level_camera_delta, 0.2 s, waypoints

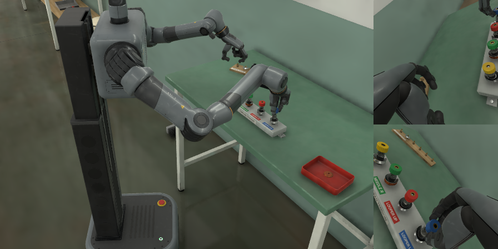R 353 845 1282, 1 100 0, 53 0 85, 19, tips 17 27 124, 25 63 125, 6 61 125, -14 43 56. L 216 797 1623, 1 100 0, -99 1 15, 25, tips 17 -18 108, 27 -75 109, 6 -44 74, -13 -40 66. Base. Camera 946, -1 58 81, 100 1 0

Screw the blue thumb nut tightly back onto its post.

R500504500501500501486t502514497i499491497m500495498r500499502 L500500500t500500500i499500500m500500500r500500500 B500500500
